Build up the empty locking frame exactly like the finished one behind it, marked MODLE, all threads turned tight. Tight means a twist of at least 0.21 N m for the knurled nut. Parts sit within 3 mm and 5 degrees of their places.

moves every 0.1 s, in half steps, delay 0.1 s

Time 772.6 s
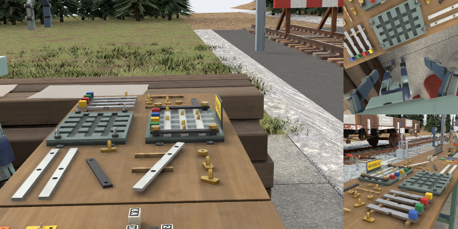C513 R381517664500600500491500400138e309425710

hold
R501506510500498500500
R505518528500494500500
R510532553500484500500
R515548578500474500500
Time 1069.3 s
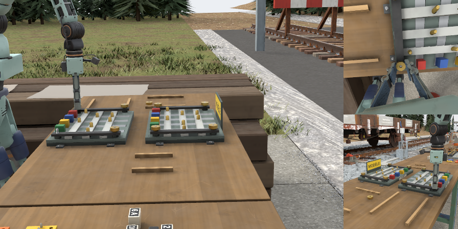C513 R402591695500600501509501400028e365445716

R501496498498618499500
R501496498498620499500
R503494499498618499500
R503494499496620498500
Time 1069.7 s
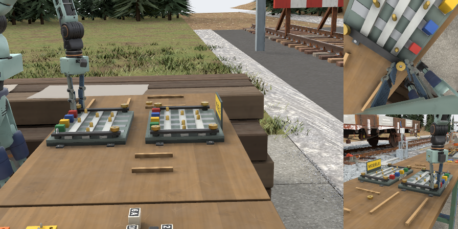C513 R402591695500600501428501431028e368446723

R503494499496620498500
R503494499498620499500
R504492500498618499500
R504492500498618499500
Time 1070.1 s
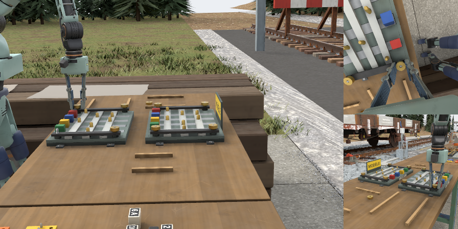C513 R401592695500600501401500514028e371448733

R505492498499618497500
R505492498499618497500
R507490499497618496500e514522553
R507490499496616498500
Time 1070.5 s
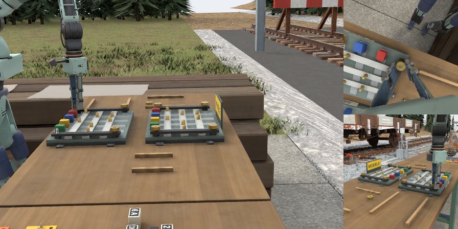C513 R401592696499600501448499585028e375453742

R507490499496586498500
R507490499499538497500
hold
hold
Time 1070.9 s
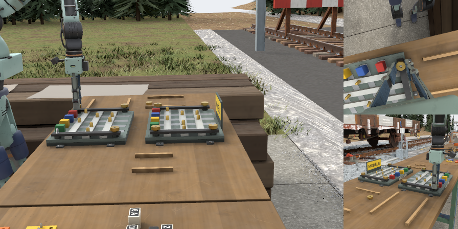C513 R401592696499600501495499600028e378457749

R500500500500500500500
hold
hold
hold
R500500500500500500500
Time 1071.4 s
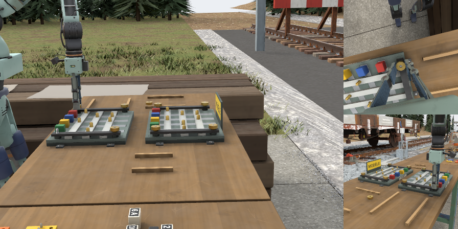C513 R401592696499600500496499600028e378457749

hold
hold
hold
R500500500500498500510
R500500500500498500508
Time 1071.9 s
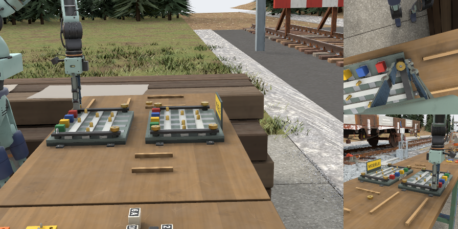C513 R401592696499600500497499600028e378457749

hold
hold
R497500501500496500500
R500498500500456500500e486476467
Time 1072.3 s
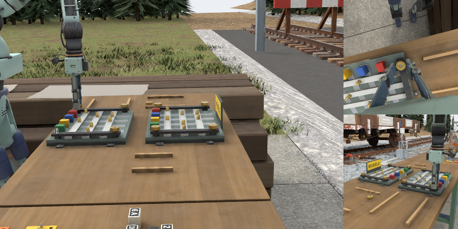C513 R401592696499600500497500600037e378457749

R504494497500408500500
R505494496500384500500
R502498501499382502500
R501500503501382503500
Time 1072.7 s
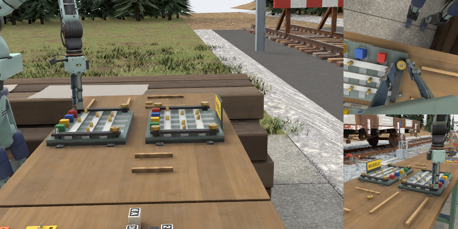C513 R402591695500600500444500583037e374451741

R497500501501382503500
R498500499502382501500
R500500500502382501500
R500502500502382501500
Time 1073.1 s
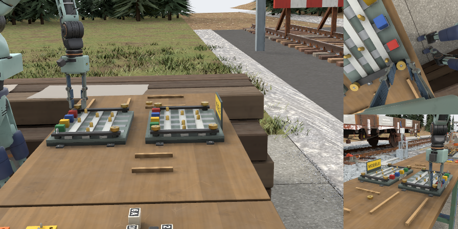C513 R402591695500600500400500508037e371447732

R500502500501380503500
R497500501501382503500
R499500502502382501500
R498500499502380501500
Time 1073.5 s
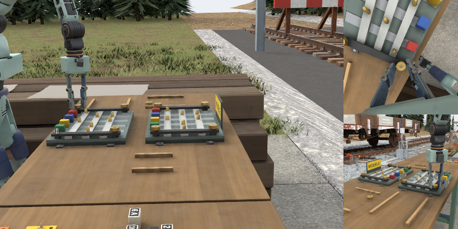C513 R402591695499600500431500427037e368445723

R498500499502382501500
R499502502502382501500
R500502500502382501500
R500500500502382501500
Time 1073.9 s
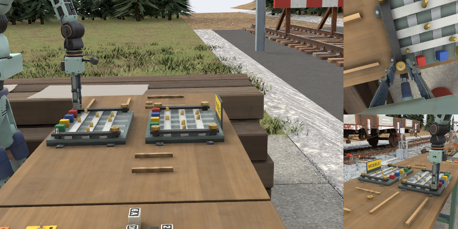C513 R402591695500600500514500401037e364444714

R500500500502382501500
R499502502500382500500
R499502502502382501500
R497500501502382501500
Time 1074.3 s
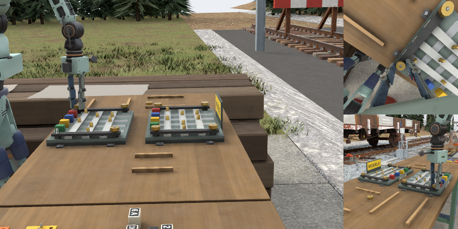C513 R402591695500600500586500449037e361445706

R498500499502382501500
R500502500502380501500
R502502501502382501483
R500500500502420501500
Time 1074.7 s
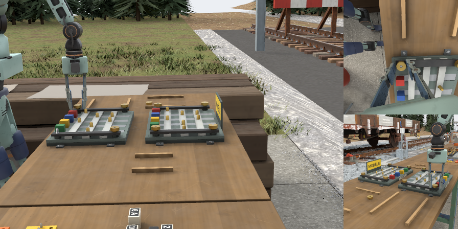C513 R402591695500600500594500535037e357446697

R498500499501468498500
R500500500
hold
hold
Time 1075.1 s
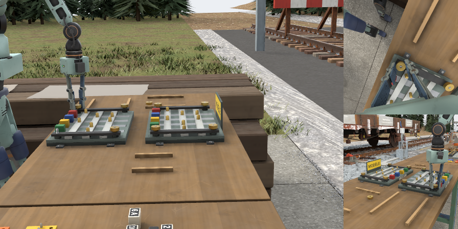C513 R402591695500600500575500566028e355447693

R500500500500504500500
R500500500500540500500
R500500500500588500500
R500498500498614499500
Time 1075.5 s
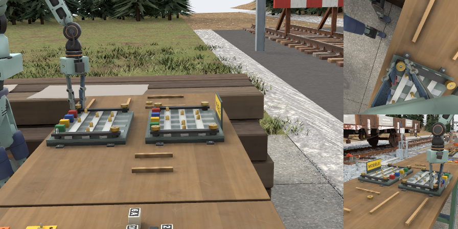C513 R402591695500600500582500557028e356447694

R500498500498620499500e522490548
R499498497498618499500
R499498497497620501500
R499498497497618501500
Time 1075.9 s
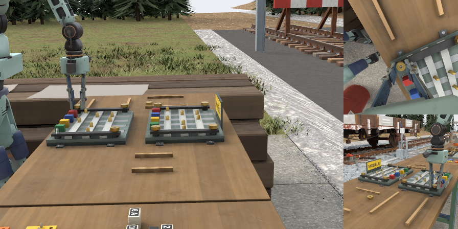C513 R402591696500600501596500473028e360445703

R498498499498620499500
R498496499498620499500
R498496499497620501500
R498496499497620501500
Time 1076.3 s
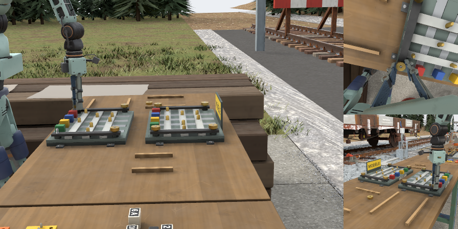C513 R402591695500600501540501408028e363445711

R498496499497620501500
R498496499497618501500
R500494500497620501500
R500494500497620501500
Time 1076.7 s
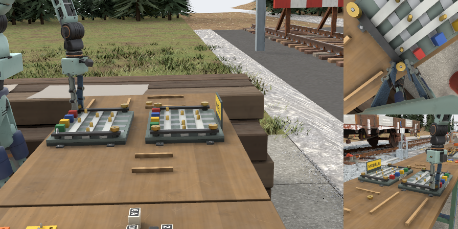C513 R402592695500600501453501412028e367445718

R500494500496618498500
R502494501496618498500
R502494501498620499500
R504494502498620499500
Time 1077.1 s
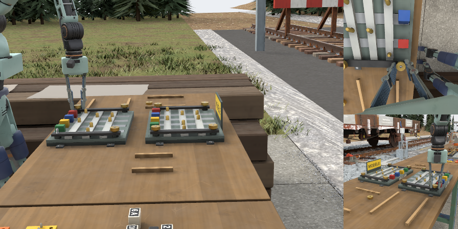C513 R402592695500600500402500481028e370447728

R504492500499620497500
R504492500499622497500e514518553
R506492501499618497500
R507492499499618497500
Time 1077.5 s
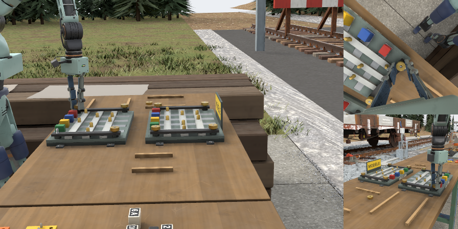C513 R401592695500600501425499566028e374450738

R507490499497618496500
R507490499497580496500
R507490499498530499500
hold
